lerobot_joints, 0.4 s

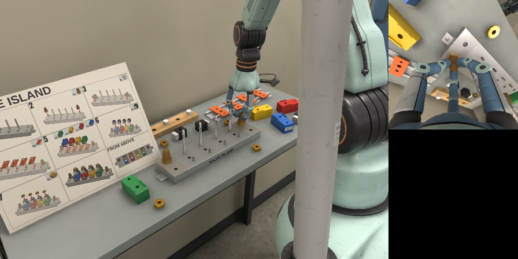R joints 19 19 122 9 34 -127, 366 -118 72, -1 6 -100, -18 98 6, 14, tips 0 -14 146, 14 8 147, -12 8 146. Torso joints 280. Base. Camera -241 555 586, 66 -52 -54, -63 -77 -3
{"j1.pos": 18.9, "j2.pos": 18.9, "j3.pos": 121.9, "j4.pos": 9.5, "j5.pos": 33.9, "j6.pos": -127.1, "grip.pos": 10, "thumb_x.pos": 0.0, "thumb_y.pos": -13.9, "thumb_z.pos": 146.1, "index_x.pos": 13.9, "index_y.pos": 7.7, "index_z.pos": 146.8, "middle_x.pos": -12.1, "middle_y.pos": 8.0, "middle_z.pos": 146.4, "t1.pos": 279.9, "forward.pos": 0.0, "left.pos": 0.0, "turn_left.pos": 0.0}

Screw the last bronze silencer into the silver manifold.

{"j1.pos": 19.0, "j2.pos": 18.8, "j3.pos": 121.9, "j4.pos": 9.7, "j5.pos": 33.8, "j6.pos": -73.1, "grip.pos": 0, "thumb_x.pos": 0.0, "thumb_y.pos": -6.5, "thumb_z.pos": 142.8, "index_x.pos": 2.3, "index_y.pos": 1.8, "index_z.pos": 141.3, "middle_x.pos": -2.9, "middle_y.pos": 0.7, "middle_z.pos": 141.0, "t1.pos": 280.0, "forward.pos": -0.1, "left.pos": 0.1, "turn_left.pos": 0.0}
